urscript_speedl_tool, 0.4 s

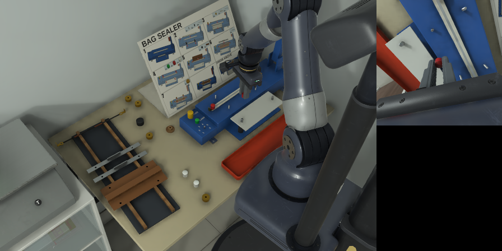R 192 1072 1055, -1 100 -1, -46 0 89, 15. Base. Camera 1185, 0 76 65, 100 0 0

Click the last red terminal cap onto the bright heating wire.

speedl(in_tool([-0.200, 0.139, -0.017, 0.00, -0.02, 0.02]), a=5)
rq_move(255)
set_base([0.000, 0.000, 0.000])
